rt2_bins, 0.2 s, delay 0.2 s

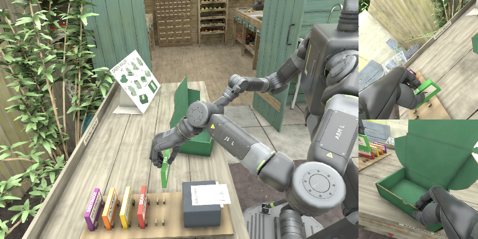R 408 -33 920, -8 42 -91, 98 19 1, 0, tips 15 39 124, 21 51 126, 5 49 125, -13 46 122, -28 49 109. L 505 363 1020, 11 2 -99, -99 -13 -11, 9, tips 16 -32 124, 20 -56 126, 4 -55 126, -12 -57 121, -27 -56 109. Base. Camera 264 904 1519, 28 -81 -51, -96 -29 -5

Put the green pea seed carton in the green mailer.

0 128 128 127 128 128 128 255 128 128 128 128 128 128 128 128 128 128 128 128 128 128 128 124 113 130 129 133 100 255 128 128 128 128 128 128 128 128 128 128 128 128 128 128 128 128 128 128
